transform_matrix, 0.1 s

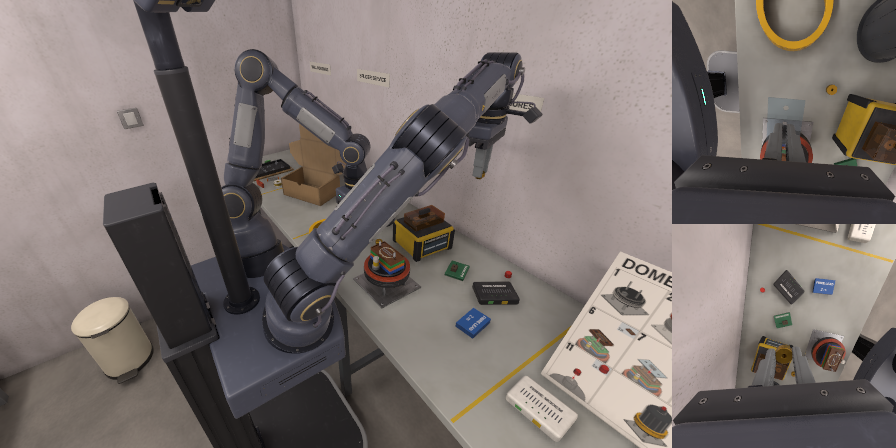R 579 -170 1202, 0 0 -100, -95 -31 0, 24. L 354 46 1024, 0 0 -100, 100 0 0, 5. Base. Camera -90 -644 1548, 40 74 -54, 86 -51 -7
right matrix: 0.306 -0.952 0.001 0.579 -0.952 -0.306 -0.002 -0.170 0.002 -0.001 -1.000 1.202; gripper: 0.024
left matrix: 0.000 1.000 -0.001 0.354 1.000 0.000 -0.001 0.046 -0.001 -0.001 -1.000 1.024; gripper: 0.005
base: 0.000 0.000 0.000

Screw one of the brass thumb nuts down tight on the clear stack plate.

right matrix: 0.306 -0.952 0.002 0.579 -0.952 -0.306 -0.001 -0.171 0.001 -0.001 -1.000 1.202; gripper: 0.001
left matrix: 0.000 1.000 -0.001 0.355 1.000 0.000 0.000 0.037 0.000 -0.001 -1.000 1.028; gripper: 0.000
